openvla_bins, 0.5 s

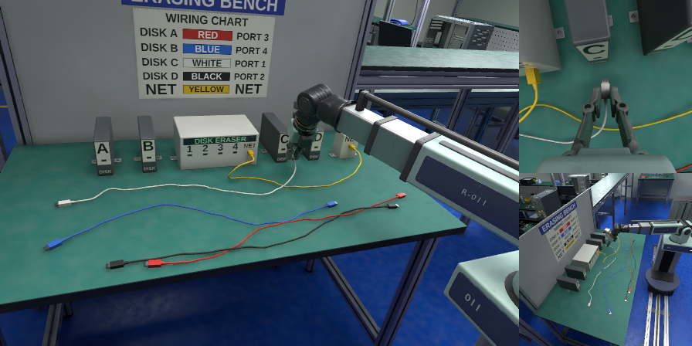R 104 -58 1109, -17 56 81, 98 -2 22, 14. Base. Camera 1364, 10 -86 -50

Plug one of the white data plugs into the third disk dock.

125 126 133 129 119 122 0 128 128 128
